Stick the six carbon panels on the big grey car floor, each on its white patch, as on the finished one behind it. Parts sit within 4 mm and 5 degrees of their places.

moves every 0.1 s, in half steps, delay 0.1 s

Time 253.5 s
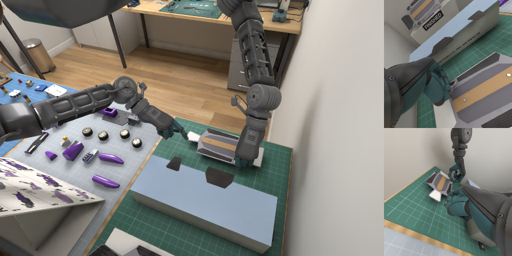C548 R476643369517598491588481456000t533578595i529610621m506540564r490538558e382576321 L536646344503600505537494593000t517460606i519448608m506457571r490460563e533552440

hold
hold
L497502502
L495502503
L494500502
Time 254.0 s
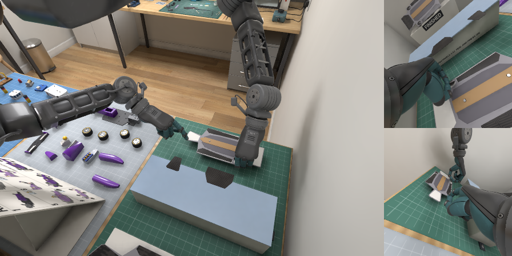C548 R476643369517598491588481456000t533578595i529610621m506540564r490538558e382576321 L535646344503600505537494593000t517460606i519448608m506457571r490460563e533552440

L494500502
L494500502
L497498502
hold
hold
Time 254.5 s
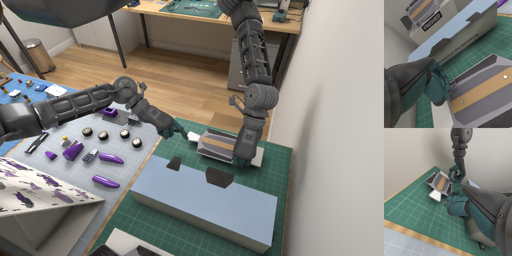C548 R476643369517598491588481456000t533578595i529610621m506540564r490538558e382576321 L534646344503600505537494593000t517460606i519448608m506457571r490460563e534552440

hold
L499500498505502497500
L499498498510502490500
L501496497516502481500
L502496496523502477500
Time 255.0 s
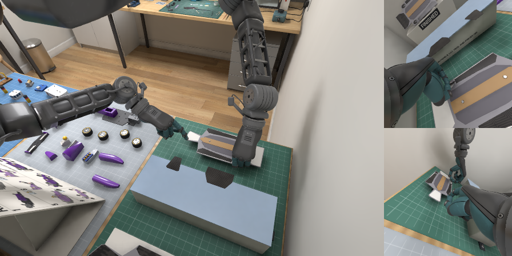C548 R475643369517598491588481456000t533578595i529610621m506540564r490538558e382576321 L534646344508599510538488592000t517460606i519448608m506457571r490460563e534551439

L501498494526504475500
L501500494526504475500e496474445
L502500496525502473500
L501500494525502473500
L501500494526504475500
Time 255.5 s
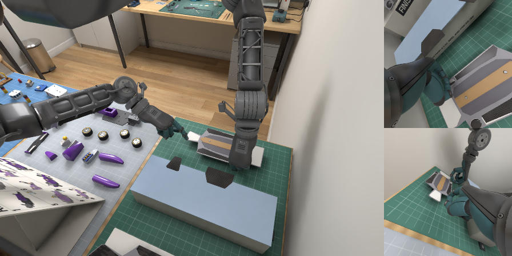C548 R476643369517598491588481456000t533578595i529610621m506540564r490538558e382577321 L535645344531590532534458584000t517460606i519448608m506457571r490460563e534544426

L501502494526504475500
L502502496524502474500e464514454
L499502496522502475500e459524465
L499502498521502481500e460524469
L499502496516502484500e466520475
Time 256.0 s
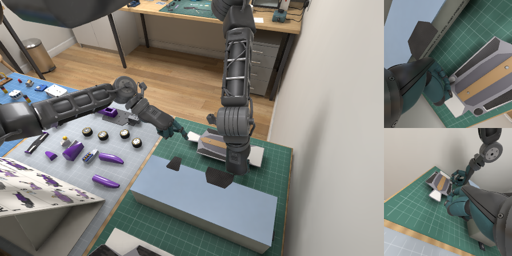C548 R475643369517598491588481456000t533578595i529610621m506540564r490538558e382576321 L536645344550571549524434571000t517460606i519448608m506457571r490460563e526546413

L499502498509502492500
hold
hold
hold
L500502500
L498504501e495512506
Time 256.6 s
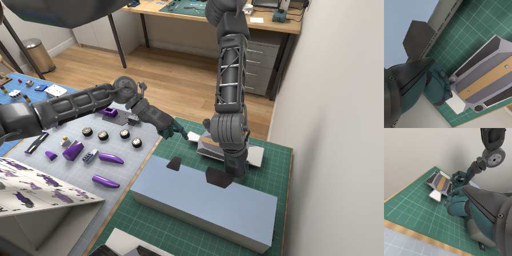C548 R476643369517598491588481456000t533578595i529610621m506540564r490538558e382576321 L536645343554566553521429567000t517460606i519448608m506457571r490460563e521549409

Le493516507
L497504502
hold
hold
hold
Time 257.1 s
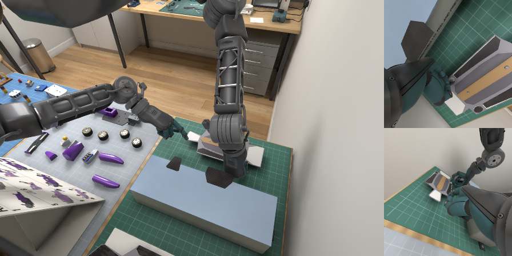C548 R476643369517598491588481456000t533578595i529610621m506540564r490538558e382576321 L536646344554566553521429567000t517460606i519448608m506457571r490460563e520551410

L500498500t500499500e498508504
Lt500500501i500501500e498512508
L498498501497500499500t500502500i500498500
L500496500494500502500t500505500i500495500e509508520
L500498500491500504500e509512528
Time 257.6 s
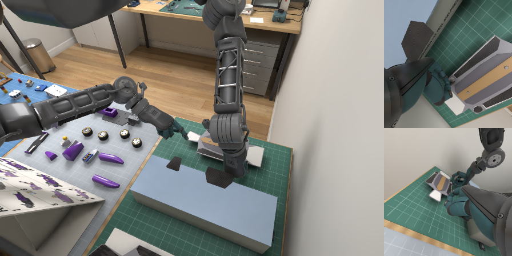C548 R476643369517598491588481456000t533578595i529610621m506540564r490538558e382577321 L536646344554566552521429568000t517461607i519448608m506457571r490460563e520552412

L498502501487500506500t500501500i499496500m500500501r500500501
L497502499486500505500m500500502r500500502e509512530
L501500497486500505500t500499500m500500503r500500503
L499502498487500506500
L501502497489500505500
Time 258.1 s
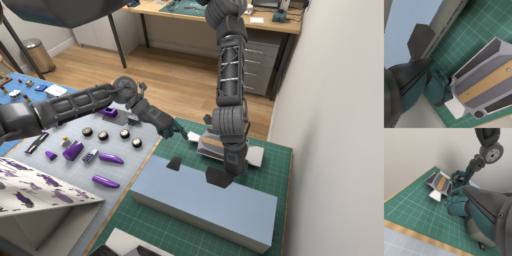C548 R475643369517598491588481456000t533578595i529610621m506540564r490538558e382576321 L535646343551574545524438575000t517463606i518443608m506457572r490460565e523555419

L499502498492500503500
L499500498
hold
hold
Lm500500501
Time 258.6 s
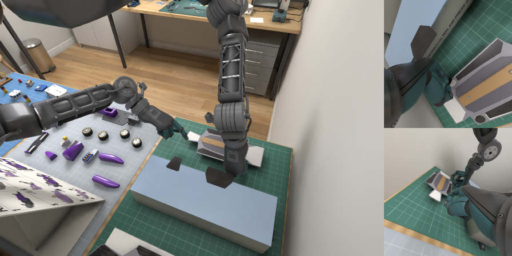C548 R476643369517598491588481456000t533578595i529610621m506540564r490538558e382576321 L535646343549577540525443578000t517464606i518443608m506457574r490460566e524556422

hold
hold
hold
hold
hold
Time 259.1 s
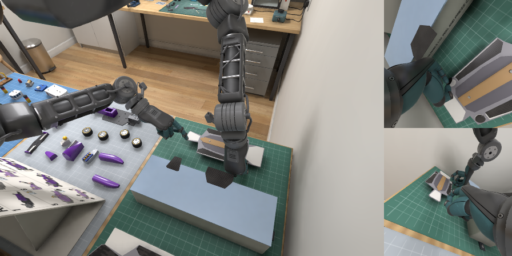C548 R476643369517598491588481456000t533578595i529610621m506540564r490538558e382576321 L535646343549577540525443578000t517464606i518443608m506457574r490460566e524556422

hold
hold
L501498502
hold
L502496506497500502500
L502496506492500503500
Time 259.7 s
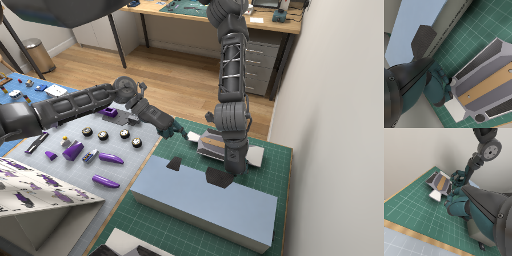C548 R476643369517598491588481456000t533578595i529610621m506540564r490538558e382576321 L535646343549577540525443578000t517464606i518443608m506457574r490460566e524556422

L503498508491500504500
L503500508487500506500
L504500509485500506500
L505500511483500507500
L504500509483500507500
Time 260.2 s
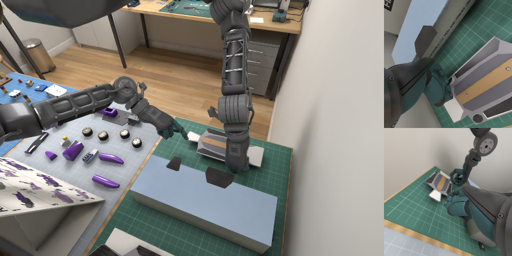C548 R476643369517598491588481456000t533578595i529610621m506540564r490538558e382576321 L536646345546583532527452584000t517464606i518443608m506457574r490460566e528556430

L504500509483500507500
L502502511483500507500
L502502511484500509500
L502500506
L503498501496500501500
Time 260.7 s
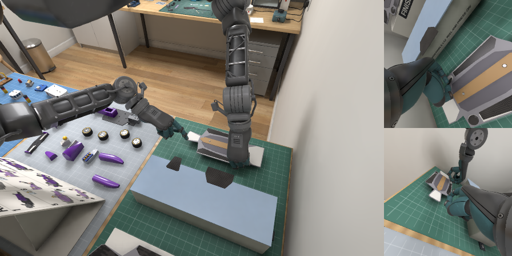C548 R475643369517598491588481456000t533578595i529610621m506540564r490538558e382576321 L537646347540590519530468590000t517464606i518443608m506457574r490460566e530558441

hold
hold
hold
hold
hold
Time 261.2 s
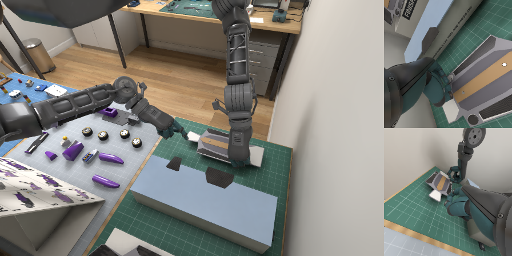C548 R476643369517598491588481456000t533578595i529610621m506540564r490538558e382576321 L537646347540590517530470591000t517464606i518443608m506457574r490460566e530558442

hold
hold
L500500500498498508500
L500500500497496517500
L503500501496494519500
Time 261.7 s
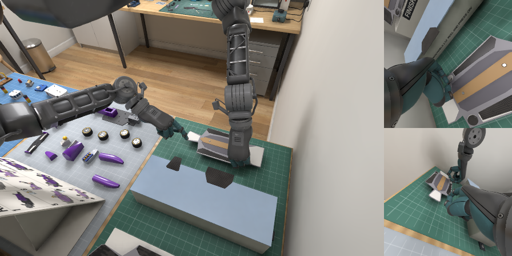C548 R475643369517598491588481456000t533578595i529610621m506540564r490538558e382576321 L537646347538591517530471591000t517464606i518443608m506457574r490460566e530558442

L503498501496494519500
L503500501496494519500
L502500499496496519500
L502500499496494519500
L500500500496494519500
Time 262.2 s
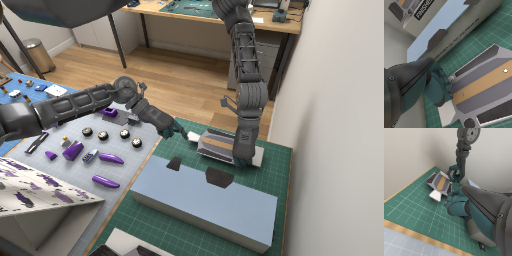C548 R476643369517598491588481456000t533578595i529610621m506540564r490538558e382576321 L537646347518597515530480593000t517464606i518443608m506457574r490460566e530558443

L501500502496494519500
L503498501495496518500
L503500501498496511500
hold
L499500498500500500500
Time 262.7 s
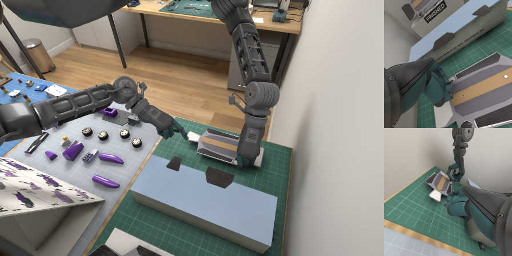C548 R476643369517598491588481456000t533578595i529610621m506540564r490538558e382576321 L537646347504599512528487595000t517464606i518443608m506457574r490460566e529559444

hold
hold
hold
hold
hold
